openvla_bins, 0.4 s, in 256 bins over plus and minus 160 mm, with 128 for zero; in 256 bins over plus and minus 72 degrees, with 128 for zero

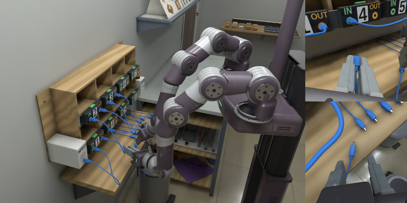R -54 193 1379, -37 49 79, 78 -29 55, 42. L -112 221 1259, -72 -24 65, 68 -4 73, 12. Base. Camera 902, 3 -87 -48

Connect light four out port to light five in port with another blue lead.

122 133 136 128 131 130 75 128 128 128 128 128 128 0 128 128 128
